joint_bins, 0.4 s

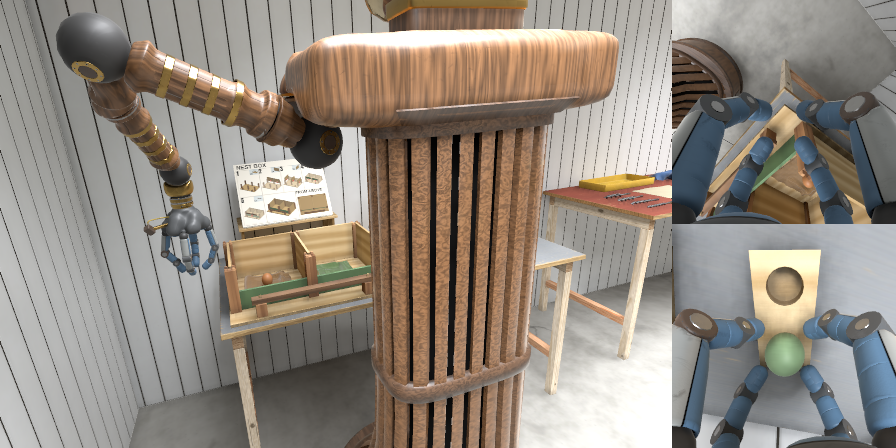R joints 26 74 -103 45 87 -69 -40, 860 -292 46, 0 0 -100, 49 87 0, 63, tips 0 -41 179, 41 0 179, 0 41 179, -42 0 179. L joints 107 118 -118 133 95 -51 -79, 323 583 269, 0 0 -100, 11 99 0, 44, tips 0 32 179, 31 0 179, 0 -32 179, -31 0 179. Torso joints 395. Base. Camera -782 474 683, 91 -28 -30, -31 -95 -7

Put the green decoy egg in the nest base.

128 128 128 128 128 128 128 63 128 134 128 121 128 128 128 121 128 135 128 128 128 128 128 128 128 128 128 57 128 128 128 128 128 128 128 128 128 128 128 128 128 128 128 128
